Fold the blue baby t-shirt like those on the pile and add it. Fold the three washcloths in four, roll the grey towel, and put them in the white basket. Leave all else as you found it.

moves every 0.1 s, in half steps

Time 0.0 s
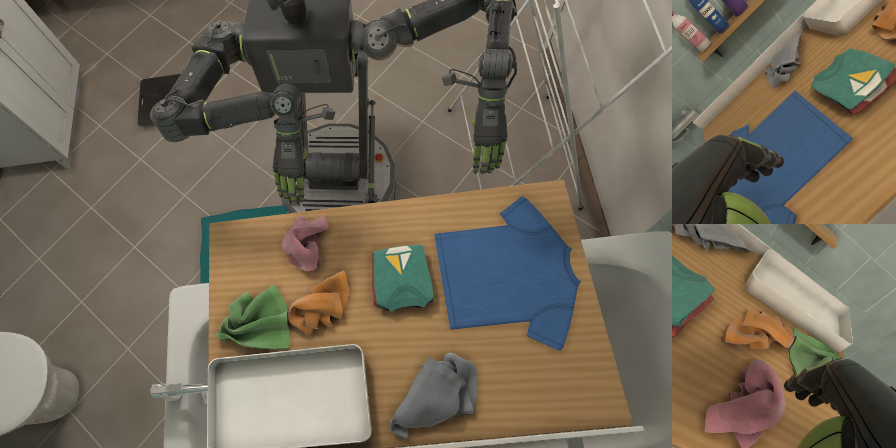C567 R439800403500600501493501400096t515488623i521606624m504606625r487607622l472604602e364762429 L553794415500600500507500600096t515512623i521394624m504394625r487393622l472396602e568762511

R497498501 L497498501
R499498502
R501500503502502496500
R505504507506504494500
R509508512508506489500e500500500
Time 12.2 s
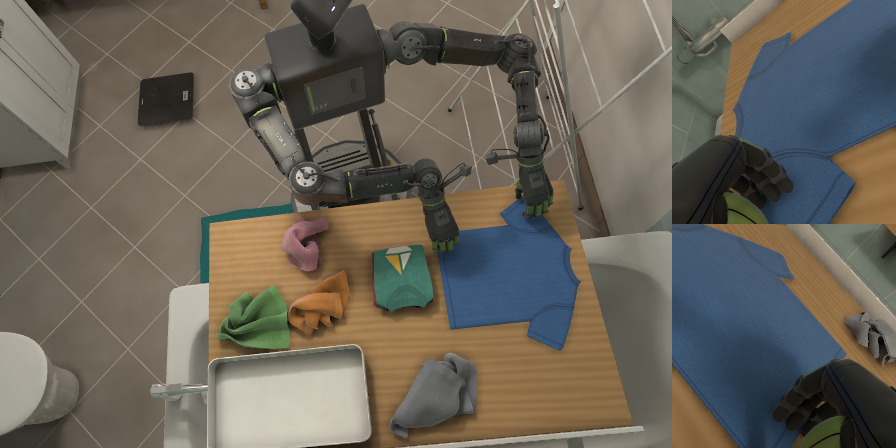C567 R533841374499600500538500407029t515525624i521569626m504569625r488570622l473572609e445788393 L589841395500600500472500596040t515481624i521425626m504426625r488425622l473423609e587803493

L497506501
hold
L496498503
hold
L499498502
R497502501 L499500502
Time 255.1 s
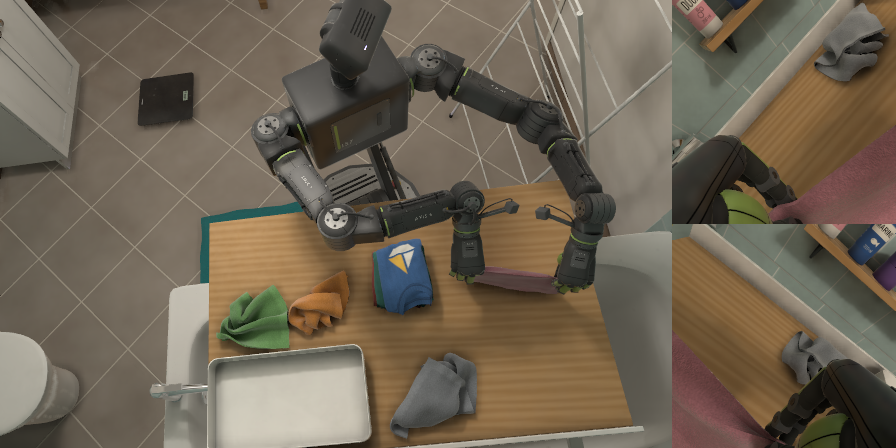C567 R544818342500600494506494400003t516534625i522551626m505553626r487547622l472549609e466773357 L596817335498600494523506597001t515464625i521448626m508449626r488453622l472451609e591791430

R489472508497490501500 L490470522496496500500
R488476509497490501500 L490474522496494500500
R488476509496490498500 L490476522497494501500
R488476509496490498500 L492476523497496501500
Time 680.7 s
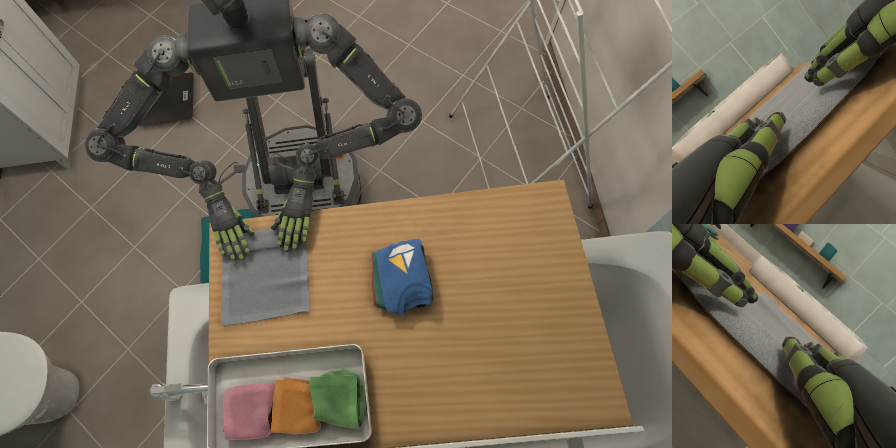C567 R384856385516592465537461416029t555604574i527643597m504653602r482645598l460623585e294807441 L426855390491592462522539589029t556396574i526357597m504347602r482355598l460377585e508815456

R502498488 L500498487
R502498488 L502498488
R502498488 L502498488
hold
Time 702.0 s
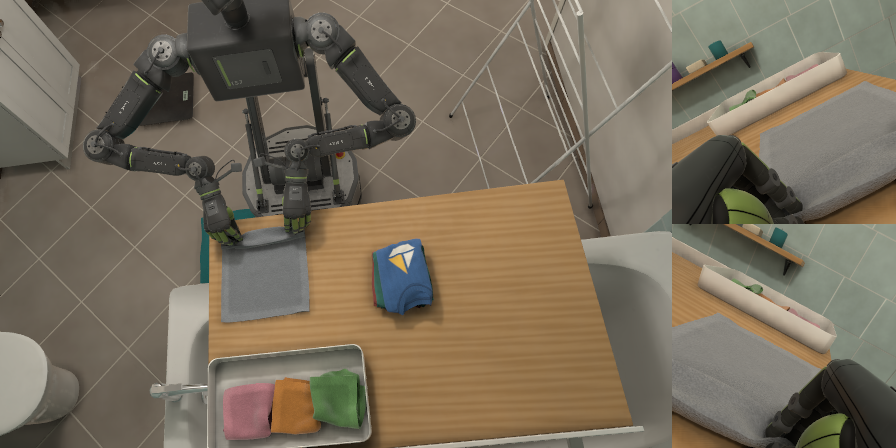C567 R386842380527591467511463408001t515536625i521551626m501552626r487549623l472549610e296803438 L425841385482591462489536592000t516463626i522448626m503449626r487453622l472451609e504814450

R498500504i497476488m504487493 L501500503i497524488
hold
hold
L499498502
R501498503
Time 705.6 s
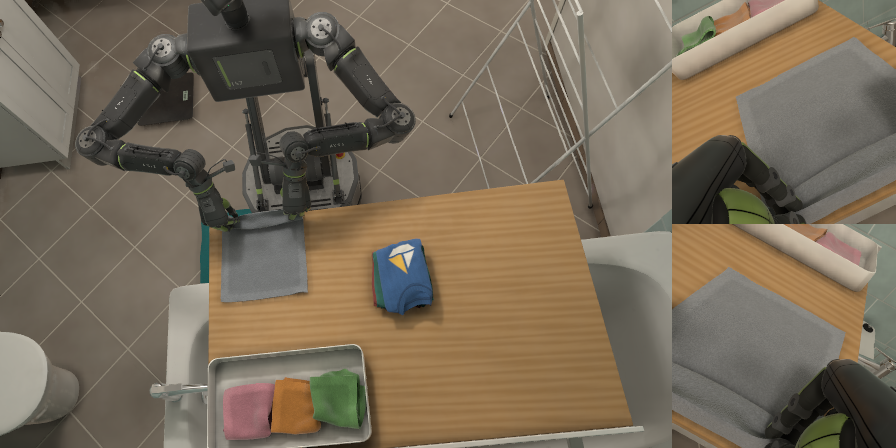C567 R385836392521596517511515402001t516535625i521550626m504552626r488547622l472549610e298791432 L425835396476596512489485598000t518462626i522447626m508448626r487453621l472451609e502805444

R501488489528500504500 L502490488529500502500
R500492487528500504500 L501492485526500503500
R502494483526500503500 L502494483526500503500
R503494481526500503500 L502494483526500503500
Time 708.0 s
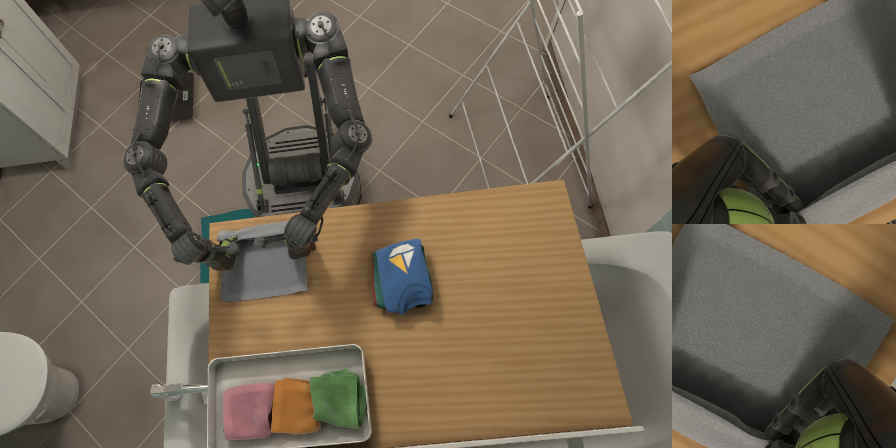C567 R386837374514562577507577437000t515535625i521549625m504551626r488547622l472549610e336789417 L426836378469562572493423563000t518462626i522447626m508449626r487453621l472451609e473796428

hold
R501500498 L502498496
R500500491 L502500492
R500502487 L501502489
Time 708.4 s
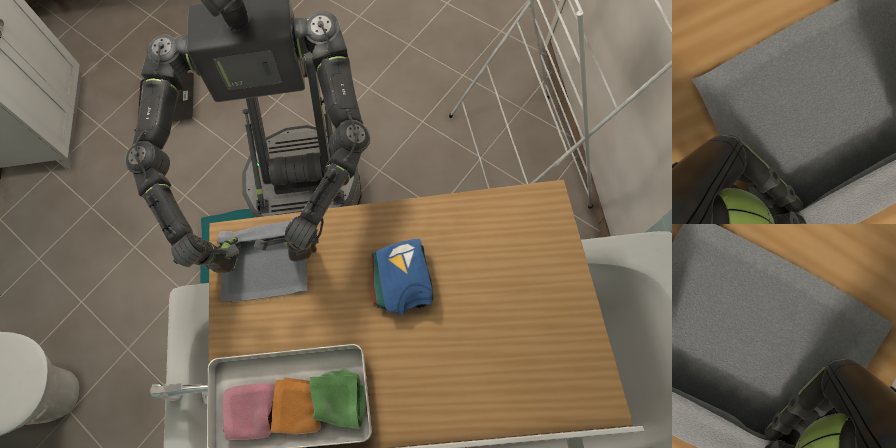C567 R386838372515562577507577437000t515535625i521549625m504551626r488547622l472549610e337788416 L427836376469562572493423563000t518462626i522447626m508449626r487453621l472451609e471795427

R501502489 L501504489
R500500496 L501502494
L500498500
hold
hold
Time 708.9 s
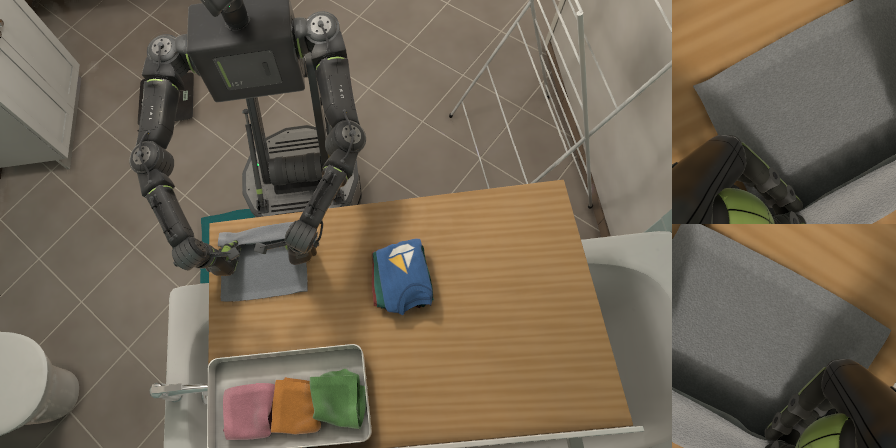C567 R386838370514562577507577437000t515535625i521549625m504551626r488547622l472549610e341788416 L427836375469562572493423563000t518462626i522447626m508449626r487453621l472451609e469794426

hold
hold
R499496502498500499500t504538481i497481491m501491495r500502500l500502500 L501496503498500499500t502461480i497521490m496511494r500498500l500498500
R499492502496500498500t502521491i499498499m500501498r500508500l499508501 L502494501496500500500t500480491i499508496m496501498r500491501l499493501
R501492503494500499500t500500498i499512500m500512500r499518500l499520501 L500492500494500499500t498503498i499492499m498489499r499484501l499483500
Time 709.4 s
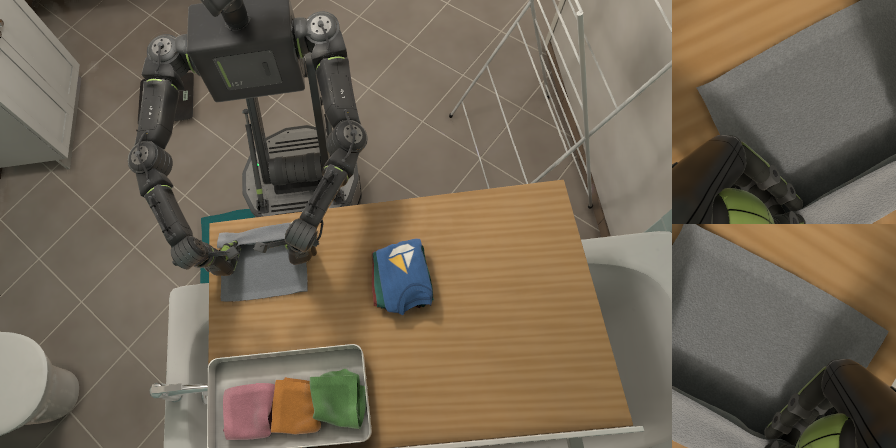C567 R386838370515563576508576435002t516536625i521552626m504553625r488552622l471554610e339788416 L427836374469564571493424565000t517461625i522445626m504448626r487448622l472447610e470794427

R502492501t499491500i499516501m500515500r500514500l500516500 L499492502494500499500t498512499i499486500m501485500r500481501l500482500
R498494499496500500500t499488500i500518500m500514500r501508499l501509499 L500492500496500500500t498515499i499485499m500485499r501488500
R499494497494500499500i500510499m500507500r500506500l501505499 L502494496496500500500t499512500i499491499m500491500r501494499l501494499
R500496496494500499500t500497500i500503499m500502500r500505500 L501496494494500499500t499504500i500498499m500497500
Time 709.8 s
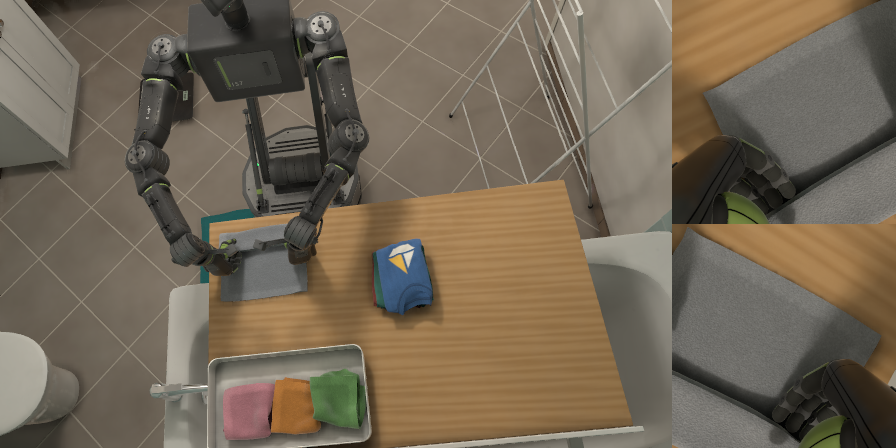C567 R386837369515567573508573432028t515526624i521569625m504568625r488565621l472568610e338788416 L427835373470567568492427568028t515475624i521431625m504431625r488433622l472431609e471794427

R501496494491500500500i500498499 L499496493491500500500i500501500
R502496492491500500500 L500496491491500500500m500501500
R501496489491500500500i500499500 L503498490489500499500t500499500
R502496488488500498500 L501496489489500499500
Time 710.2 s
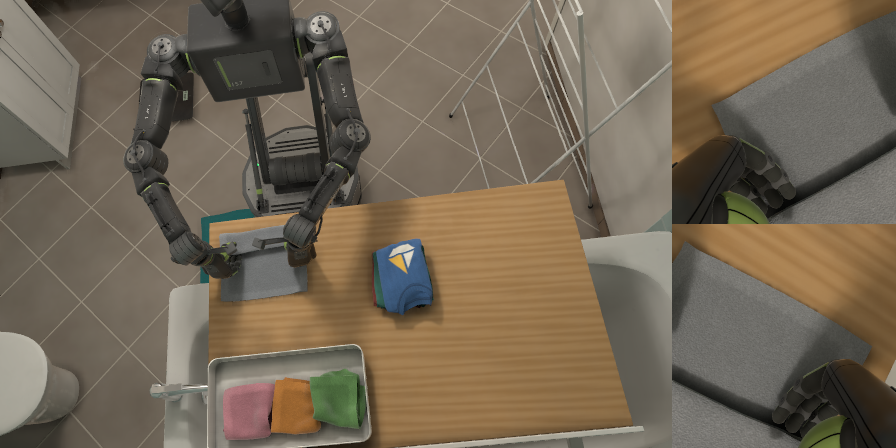C567 R387837366515571568508568427027t515526624i521567625m504568625r488568622l472570610e337787416 L427835370470572563492432573027t515474624i521432625m504432625r488432621l472431609e472794427

R502496488488500498500e496492500 L502496488488500498500
R500498487488500498500 L500496484487500500500
R501496485487500500500 L501496485487500500500
R501496485487500500500 L501496485487500500500
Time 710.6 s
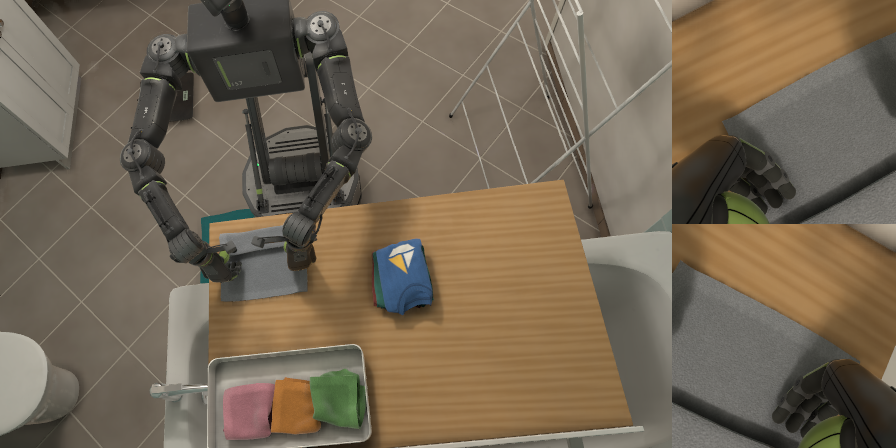C567 R387837362516578561509560421027t515526624i521567625m504568625r488568622l472570610e335786416 L427835366471578556491440579027t515474624i521432625m504432625r488432621l472431609e473794427

R502494483486500497500 L501496485488500498500
R502492483485500499500 L501494485485500499500
R500492487485500499500 L501490485485500499500e507490499
R500488487485500499500 L502488488485500499500
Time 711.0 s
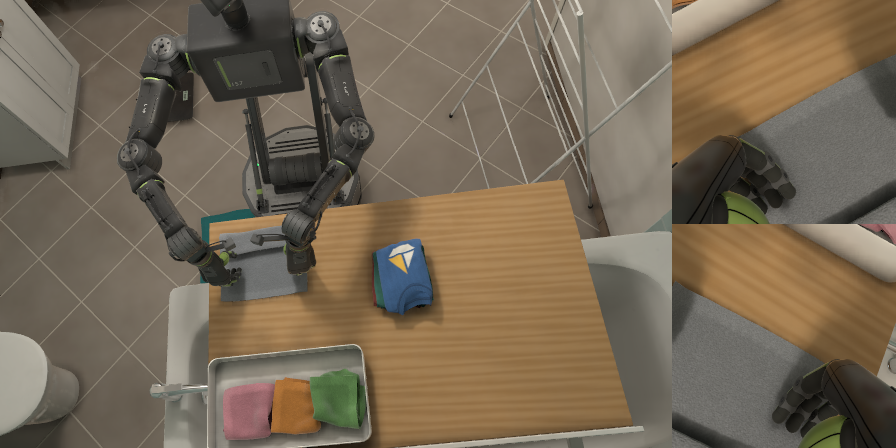C567 R388836357517584552510551415027t515526624i521567625m504568625r488568622l472570609e333786417 L428834362472584547491449585027t515474624i521432625m504432625r488432621l472431609e474793427

R499486488485500499500 L501486489485500499500
R502488496 L500490496491500500500
hold
hold
hold
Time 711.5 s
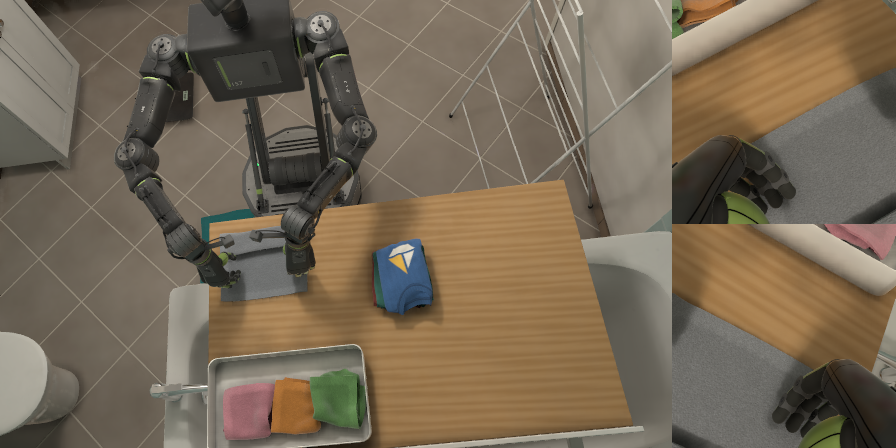C567 R388834356517586548510547412027t515526624i521567625m504568625r488568622l472570609e331785417 L428833360472586543491453588027t515474624i521432625m504432625r488432621l472431609e476792428

R500488509489500499500t500488500i500512500m500512500r500512500l501511500 L500488509489498499500t500512500i500488500m500488500r500488500l500488500
R500478516479498498500 L498478517479496498500
R502474522477498497500l500509499 L497474526477496497500i500491500m500491500
R503478524477498497500 L496478528477498497500
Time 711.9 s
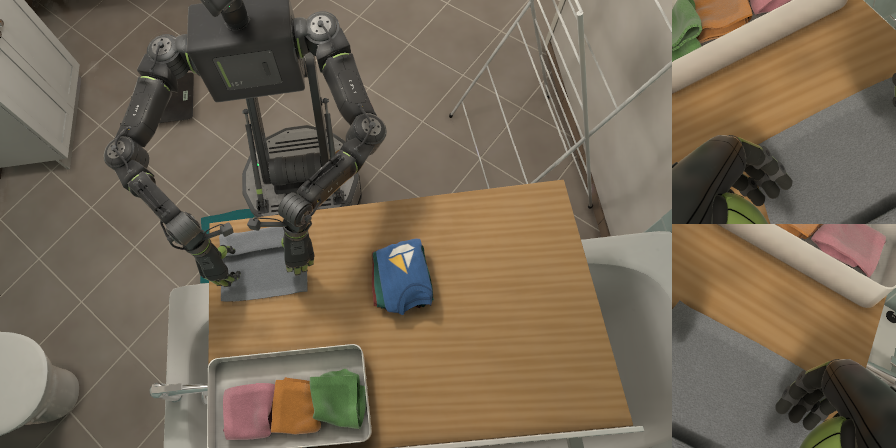C567 R388831358518591537512535407049t515515624i521578625m504579625r488579622l473580609e323785419 L428830363473591531488465593048t515484624i521421625m504421625r488421621l472419609e483793430

R499484527474498497500 L496484528474500497500
R499490531472500496500l500501500e448498520 L496488532471500498500
R499492536471500496500 L498492538471500498500
R497494539471500496500 L497494539472500496500
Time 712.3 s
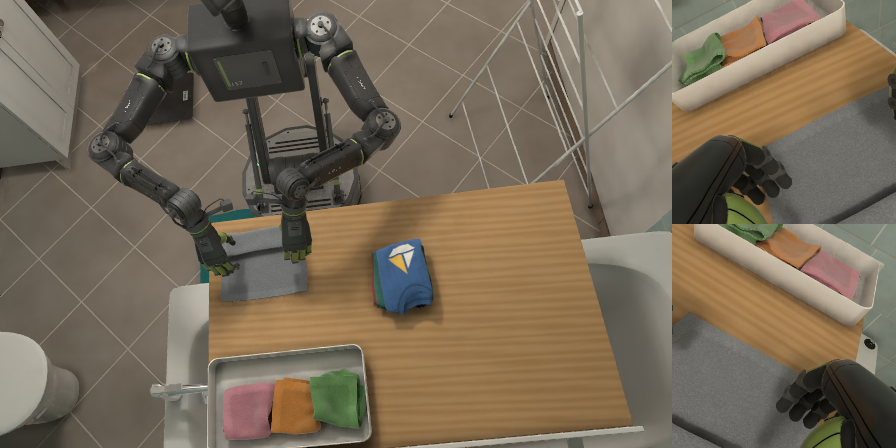C567 R388829363521596517513514402051t515514624i521579625m504580625r488580622l472582609e311785424 L427827369476596511487486598050t515486624i521421625m504421625r488420621l472419609e493796436

R497498539472500496500 L497496539472500496500
R497498539472500496500 L495496538472500496500
R496500537472500496500 L498498538472500496500
R497502535472500496500 L497500535472500496500
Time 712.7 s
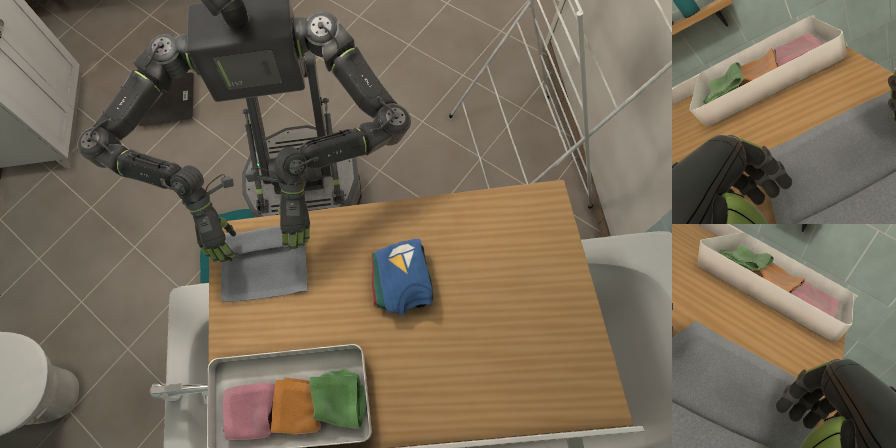C567 R387829371523597495513492401051t515514624i521579625m504580625r488580622l472582609e302788429 L426827376479597490487508599050t515486624i521421625m504421625r488420621l472419609e500800441

R498504533475498496500 L496504532474500497500e520512518
R498508529477498497500 L498510529477500497500
R497512526479500498500 L499512527479500498500
R498514524479500498500 L498514524480500498500
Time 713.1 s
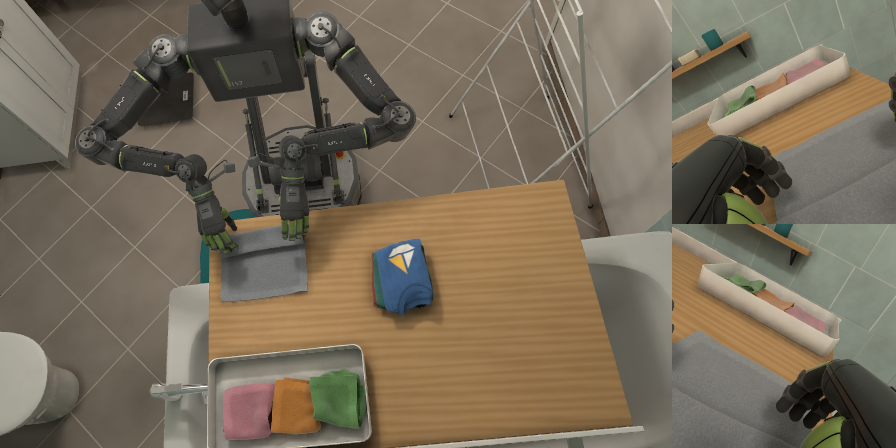C567 R387831376526594478513474404051t515514624i521579625m504580625r488580622l472582609e297793434 L426829382481594472487526596050t515486624i521421625m504421625r488420621l472419609e503803444

R498516521479500498500 L498514521479500498500
R498516520480500498500e491520513 L498514520480500498500
R500514513488500498500 L499516515488500498500
R500512509 L500516509
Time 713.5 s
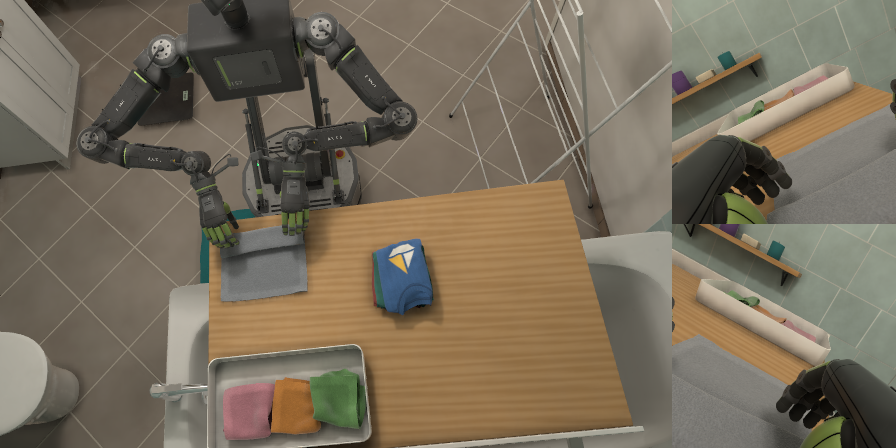C567 R386834380528589465512461409051t515514624i521579625m504580625r488580622l472582609e295797437 L425833385483590459488539591050t515486624i521421625m504421625r488420621l472419609e504808448

R500516504 L500516504
R501516503499500502500 L501516503499500502500
R501514503497500501500 L501516503
R501514503 L500516504498500499500
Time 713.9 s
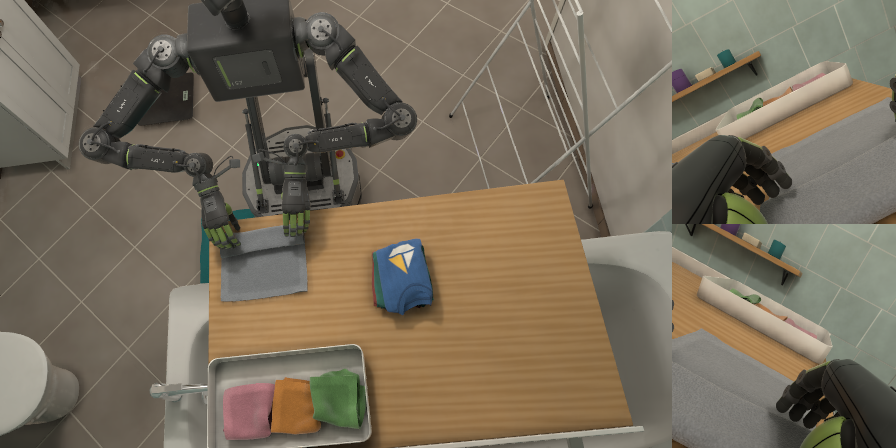C567 R386838380528589464512460409051t515514624i521579625m504580625r488580622l472582609e295800437 L425837385482589459487540591050t515486624i521421625m504421625r488420621l472419609e504811449

R499514502 L500516504
R499512502 L499516502
R501506503
hold
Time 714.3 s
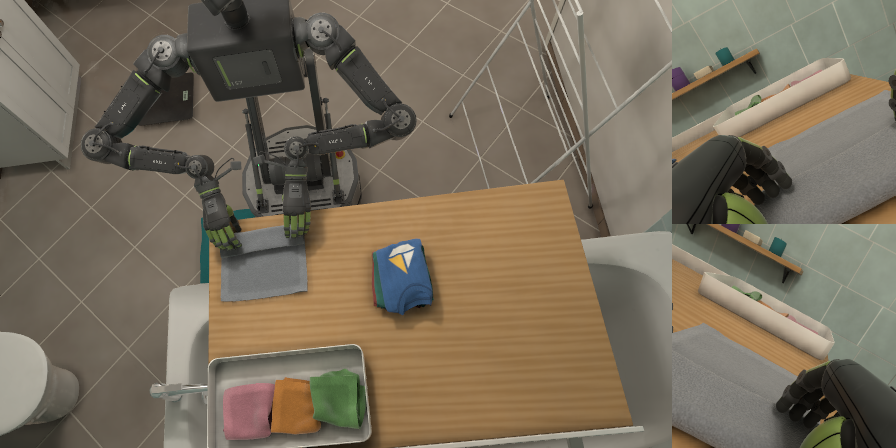C567 R386841380528589464512460409051t515514624i521579625m504580625r488580622l472582609e295802438 L425840385483589458488540591050t515486624i521421625m504421625r488420621l472419609e504813450

L501498503
R499498502
Rt500505500i500495500m500495500r500495500l500494500 Lt500494500i500505500m500505500r500505500l500506500
R500500500
Rt500505500i500495500m500495500r500495500l500494500 L502500501i500505500m500505500r500505500l500506500
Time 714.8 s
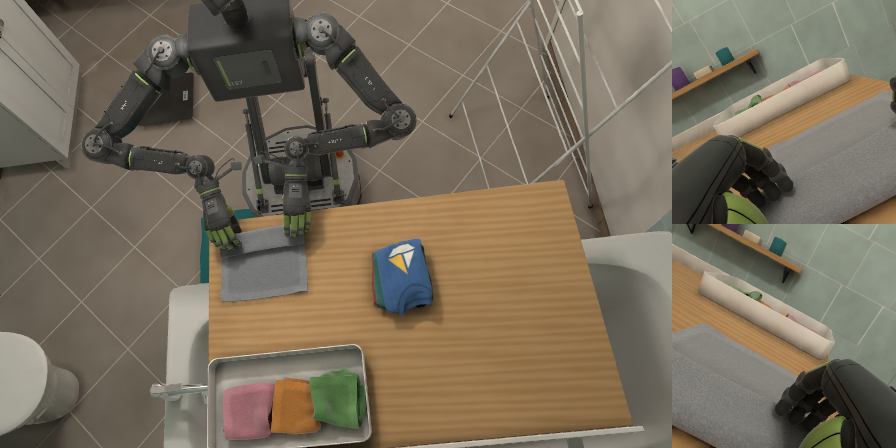C567 R386841380528589464512460409042t515518624i521575625m504575625r488576622l472577609e295802438 L425840385483589458488540591041t515481624i521425625m504425625r488425621l472424609e504813450

R501500503t500504500i500495500m500495500r500495500l500494500 Lt500496500i500505500m500505500r500505500l500506500
Rt500504500i500495500m500495500r500495500l500494500 L499500502t500497500i500505500m500505500r500505500l500506500
Rt500504500i500495500m500495500r500495500l500494500 Lt500497500i500505500m500505500r500505500l500506500
Rt500504500i500495500m500495500r500495500l501495500 Lt500497500i500505500m500505500r500505500l500505500
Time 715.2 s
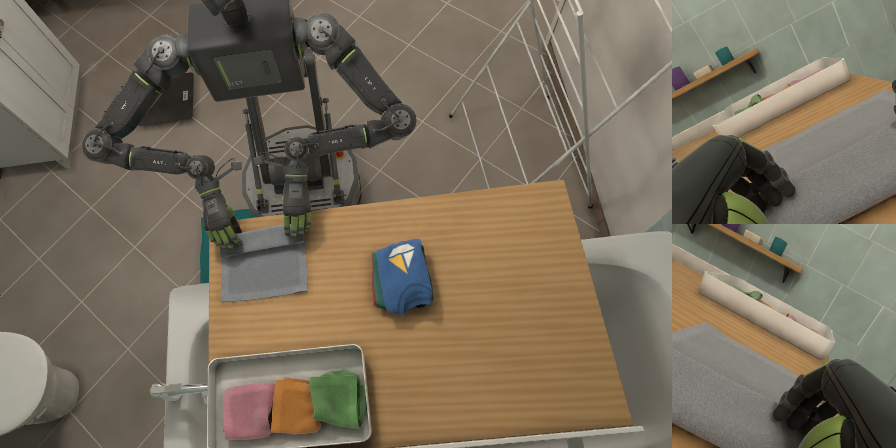C567 R386841380528589464512460409032t515522624i521569625m504569625r488570622l472569609e295802438 L425840385483589458488540591031t515478624i521431625m504431625r488430621l472431609e504813450

Rt500505500i500495500m500495500r500495500l501495500 L501496503t500496500i500505500m500505500r500505500l501505500
R501496503t500505500i500495500m500495500r500495500l500495500 Lt500496500i500505500m500505500r500505500l501505500
Rt500505500i500495500m500495500r500495500l500495500 L501496503t500496500i500505500m500505500r500505500l500505500
Rt500505500i500495500m500495500r500495500l500495500 Lt500496500i500505500m500505500r500505500l500504500
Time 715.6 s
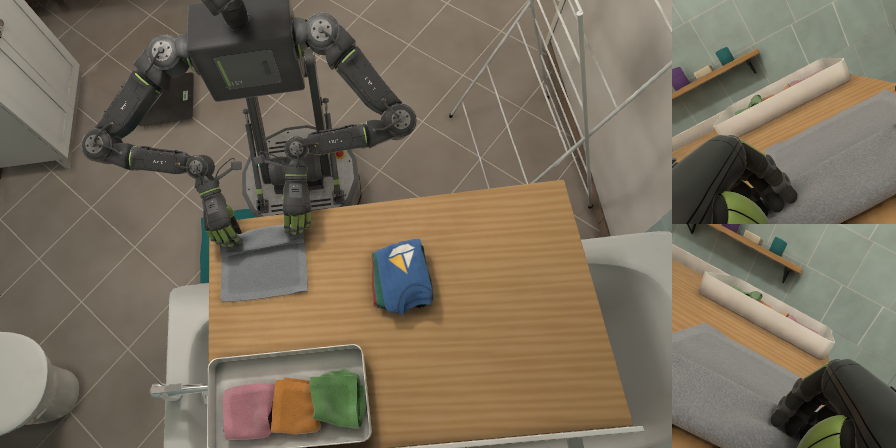C567 R387841381528589464512460409021t515528625i521563625m504564625r488564622l472563609e295802438 L425840386483589458488540591021t515473624i521437626m504437625r488437622l472437609e504813450

R499496502t500505500i500495500m500495500r500495500l500495500 L501496503t500496500i500505500m500505500r500505500l500504500
Rt500505500i500495500m500495500r500494500l500495500 Lt500496500i500506500m500505500r500505500l500504500
R501496503t500506500i500494500m500494500r500494500l500495500 L501496503t500495500i500506500m500505500r500505500l500504500
R501496503t500507500i500494500m500494500r500494500l500495500 Lt500495500i500506500m500505500r500505500l500504500
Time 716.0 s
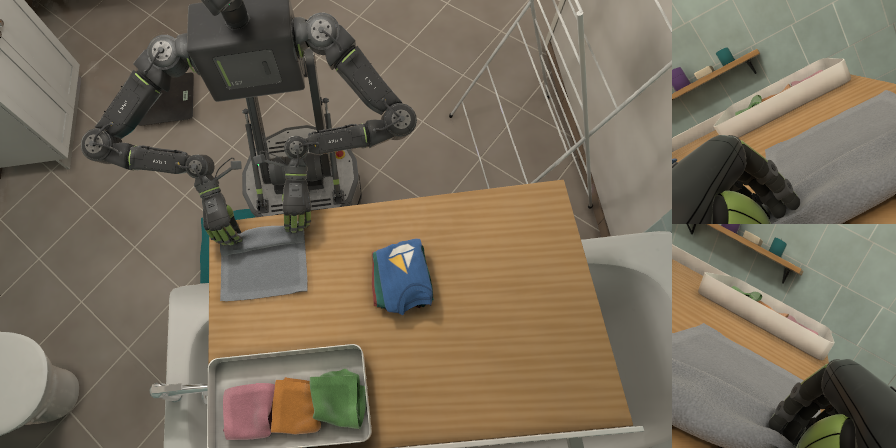C567 R386841381528589464512460409013t516531625i521559626m504558626r487558622l472557609e295802438 L426840386483589458488540591010t515469624i521444626m504443626r488443622l472442609e504813450

R501496503t499508499i500493499m500494499r500494499l500495500 L499496502t500495500i500506500m500506500r500505500l500505500
R499496502t499504499i500491499m500493499r500493499l500495500 L499496502t500494500i500507499m500506499r500505500l500505500
R499496502i500495499m500493499r500494499l500495500 L501496503t500494500i500508498m500506499r500505500l500505500
R501496503i500496498m500493499r500494500 L501494503t500492499m500507499r500505500l500505500
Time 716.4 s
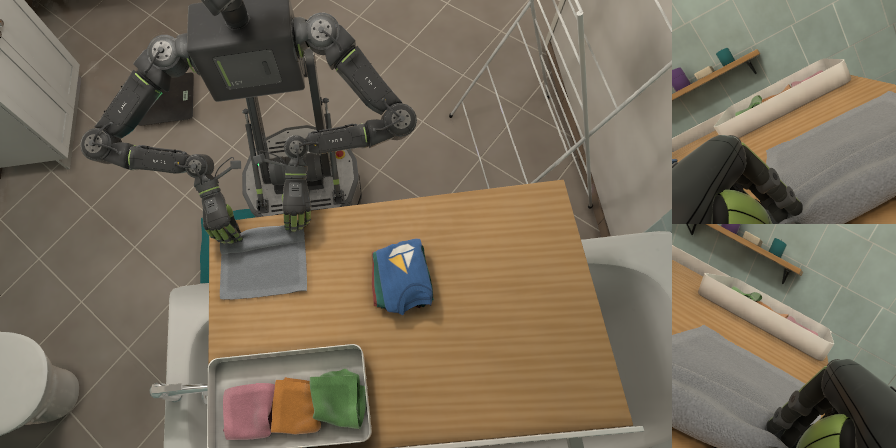C567 R386840381528589464512460409010t514529626i522556627m503552626r487551622l472551609e295801438 L425839386483589458488540591004t515467626i521449626m504446627r488448622l472448609e504812450

R501496503t501507499i499495498r500495500 Lt500496499m500507499r500505500
R501496503t502522493i499486495m501495497l501499500 L499496502t501487496i499506498m500504497
Rt504537485i498479491m501492495 Lt503471489i498514494m501508495
Rt507547477i497474487m501489493 L501496503t505458480i497520490m501511493
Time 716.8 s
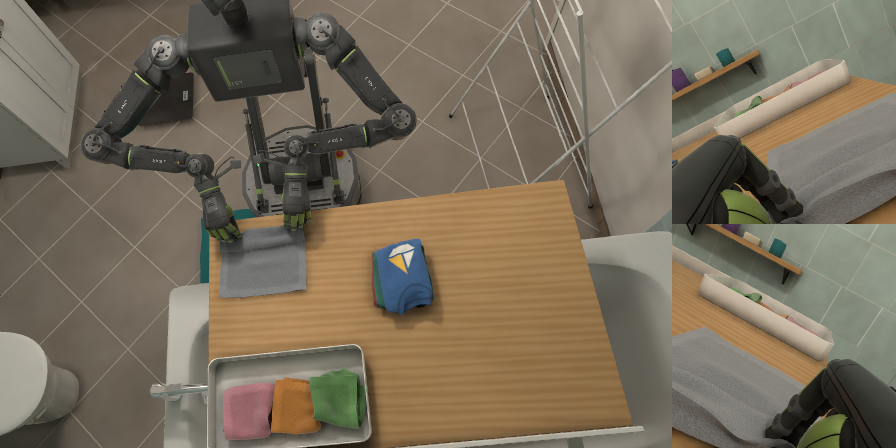C567 R387840381528589464512460409001t513534624i521550625m503551625r487548623l473549609e295801438 L425839386483589458488540591002t515466625i522451625m504447626r487452622l472451609e504812450

Rt508542479i497478489 Lt505456477i497522488m501513492
Rm503489494 Lm500513493
Rt507540479i497476488
Rm503488494
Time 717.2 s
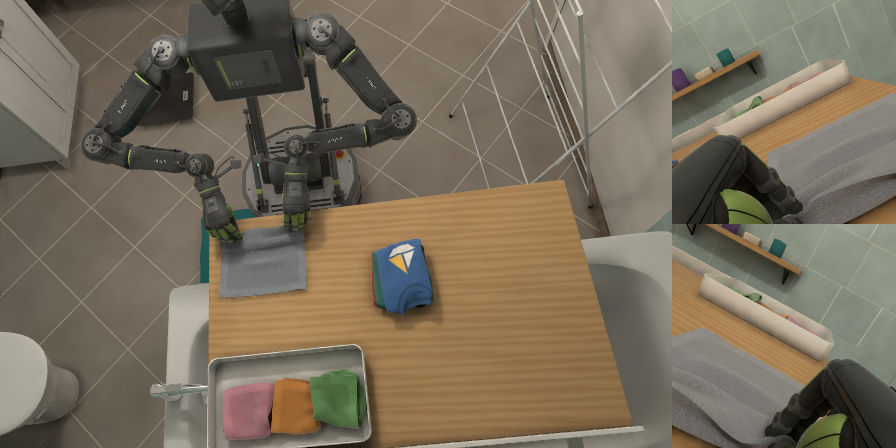C567 R387840381528589464512460409000t514536624i522551626m503551626r487548623l473549609e295801438 L425839386483589458488540591000t515464625i521449626m501449626r488453622l472451609e504812450

Li497524488
Lt505459478
hold
R499496502t507541479
R499496511504502500500 L501496510504502500500
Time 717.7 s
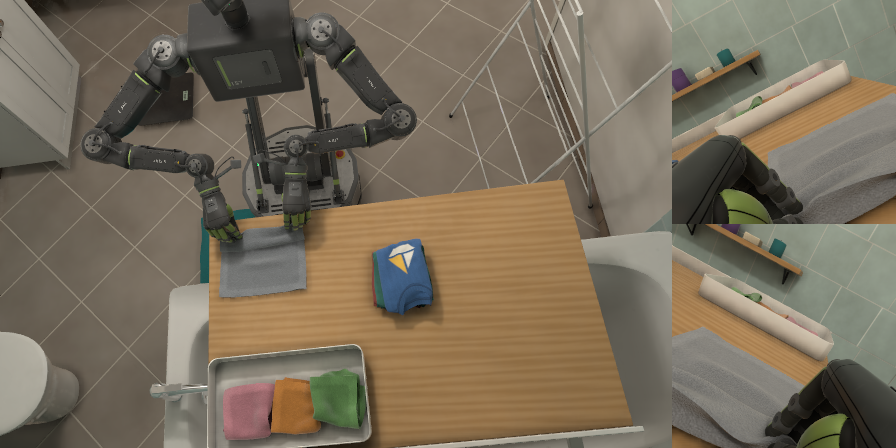C567 R387840381528589464512460409000t513536624i521551626m501550626r487548623l473549609e295801438 L425839386483589458488540591000t515464625i521449626m501449626r488453622l472451609e504812450

R496494520509502500500 L501494519509502500500e505488498
R496494525511500501500 L501494523511502501500e504486497
R496494525512500502500i496475487 L501494523512502502500e505488498
R497494523512502502500 L503492524512500502500
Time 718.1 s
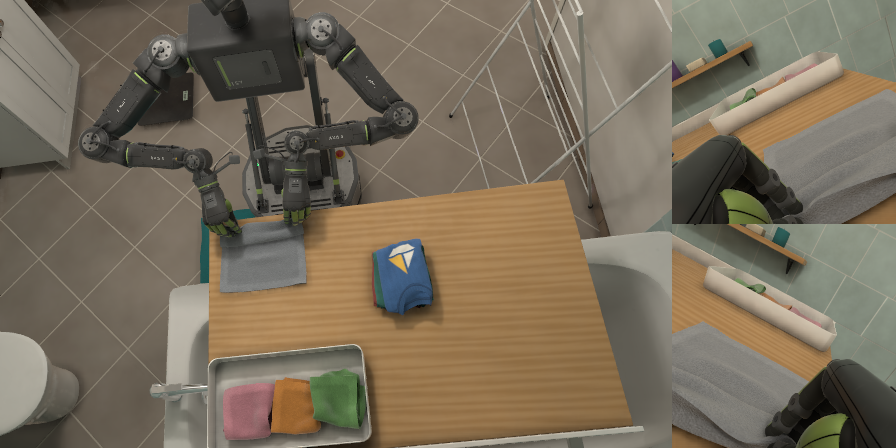C567 R386839386527592471512467406000t513537625i522551626m501550626r487548622l473549609e294800438 L425838390481592465489533594000t516464625i521449626m501449625r488453622l472451609e506810449

R497492523512502502500i496475487 L503492524513500500500
R497492523515500501500 L501492523515502501500
R496490525519500503500 L501492523518500501500
R496490525520500504500e499472493 L501492523520500502500
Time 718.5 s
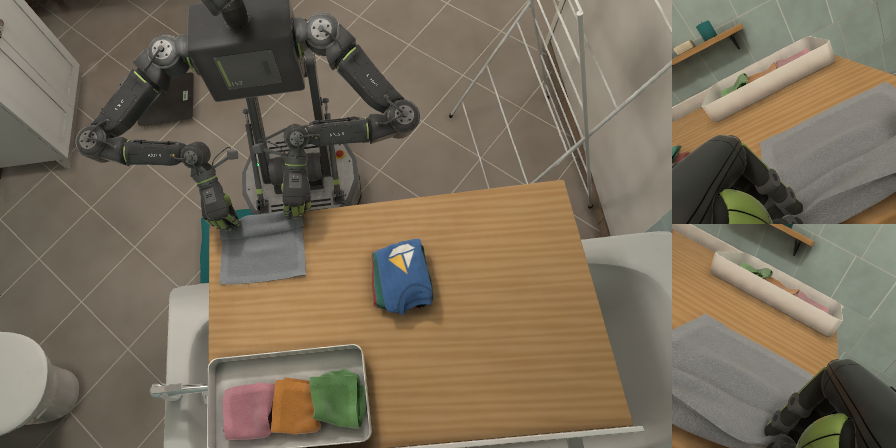C567 R385838391526595482512478403000t514537625i522551626m501550626r487548622l473549609e294797437 L425837396480595476489522597000t516464625i521449626m501449625r488453622l472451609e506808449

R497490523521500502500 L501490523521500502500
R497490519520500502500 L501490519521500502500
R497490514520500504500 L501490514521500500500
R498488508525500504500 L502488508524500502500
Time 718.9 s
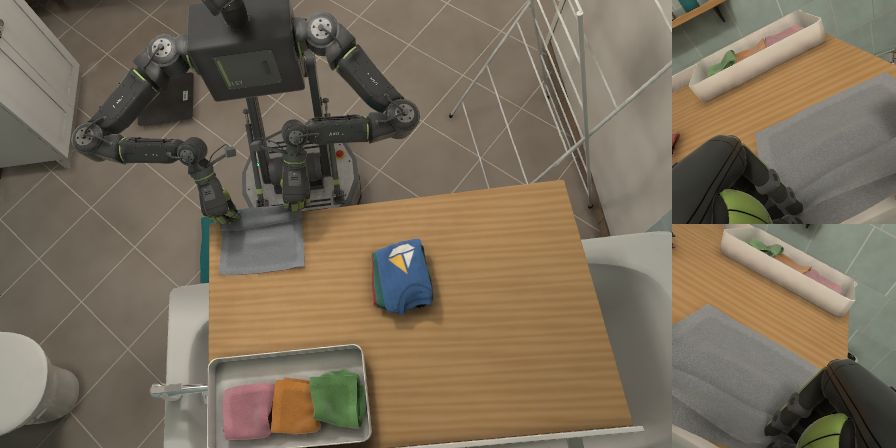C567 R385836396524597497512494401000t514537625i522551626m501550626r487547622l473549609e294792436 L425835400478597491489506599000t515464625i521449626m501450625r488453622l472451609e505805447

R500488500528500504500 L502486501529500502500
R499486493528500504500 L503488495529500502500
R499486490528500504500 L503488490529500502500
R499486488529500504500 L504488488529500502500e486482483
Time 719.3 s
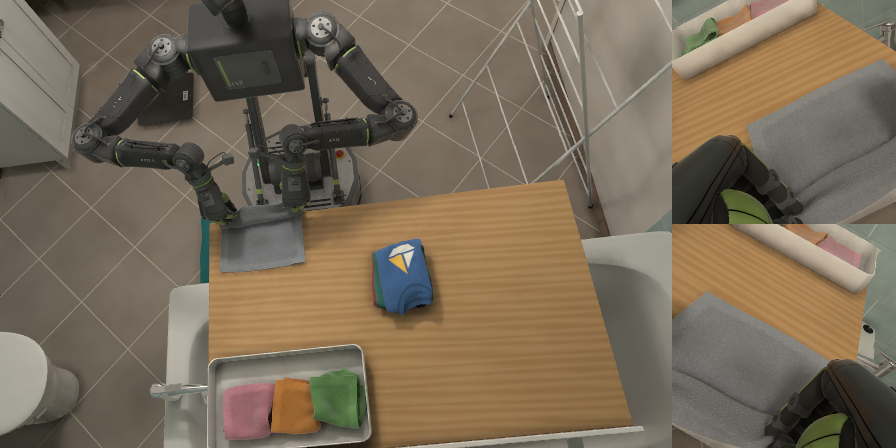C567 R385834395521596517512515402000t514537625i522551626m502550625r487547622l473549609e297789433 L425833400476596512488485598000t515464625i521450626m502450625r488453622l472451609e503802444

R500488487529500504500 L505488487529500502500e488480484
R501488482526500503500 L504488484528500504500
R500492479526500503500 L504490480526500503500
R501494478526500503500 L503494477524500502500
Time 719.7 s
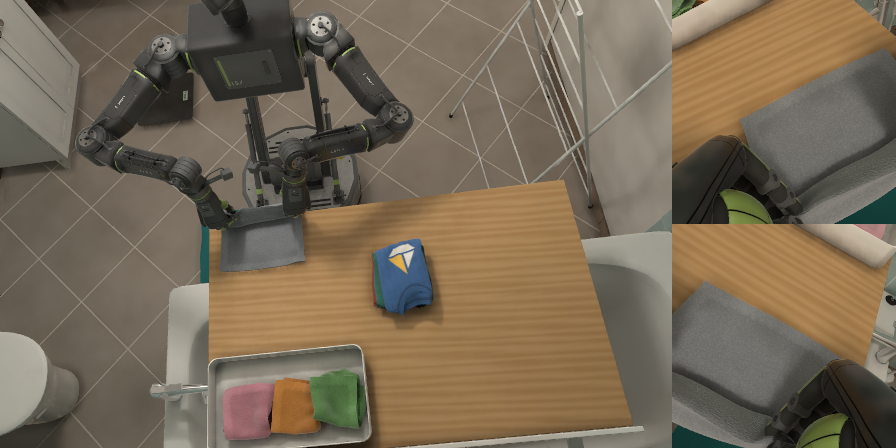C567 R385832392519591537511535407000t514537625i522551626m502550625r487547622l473549609e302786429 L425830397473591531489465593000t515464625i521450626m502450625r488453622l472451609e500799441

R502494476523500503500 L503496477524500502500
R502494476523500503500 L503496477524500502500
R502494476523500503500 L505496478523500503500
R501498478519500503500 L505498478520500502500
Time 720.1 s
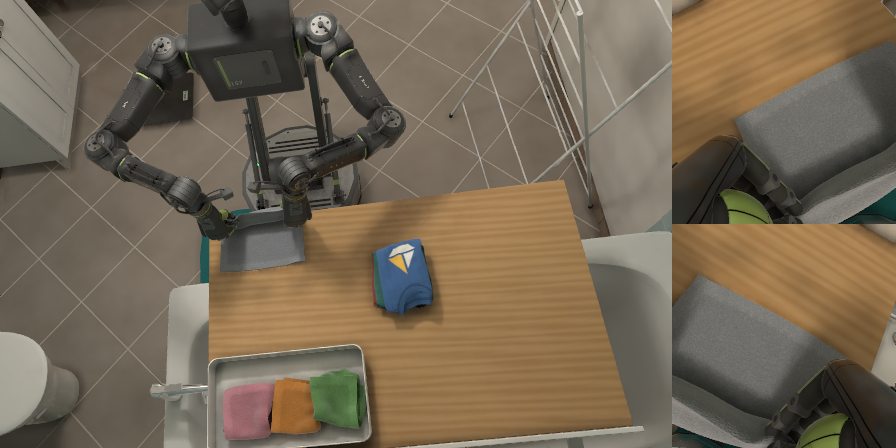C567 R385831388517583553510552415000t513537625i522551626m502550625r487547622l473549609e310786425 L425830392471583547490448585000t515464625i521450626m502450625r488453622l472451609e495798437

R500500479515500501500 L504500480515500501500
R499502481513500500500 L503502481513500500500
R499504481512500502500 L503504481513500500500
R501504482512500502500 L503504481513500500500
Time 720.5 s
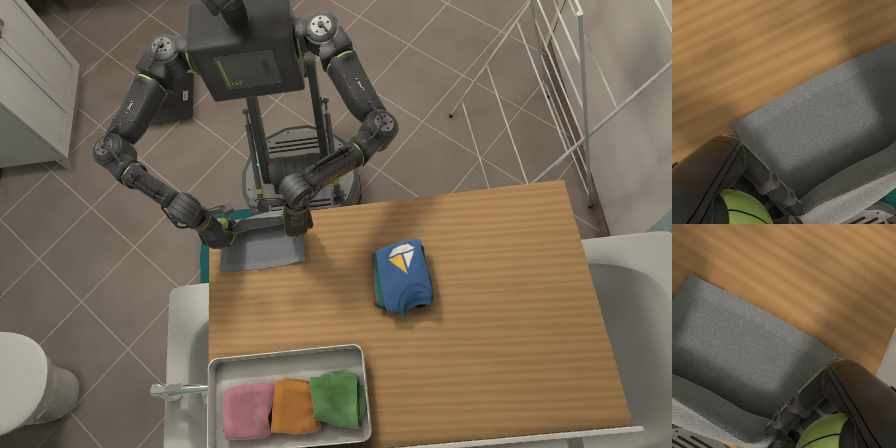C567 R386832384516578561510560421000t513537625i522551626m502550625r487547622l473549609e316786422 L426830389471578555491440580000t515464625i521450626m502451625r488453622l472451609e490797434

R500504479512500502500t507540478 L503504481513500500500
R500504479512500502500 L505506482512500499500
R501504482512500502500 L504506484511500501500
R500506484511500501500 L502506483511500501500
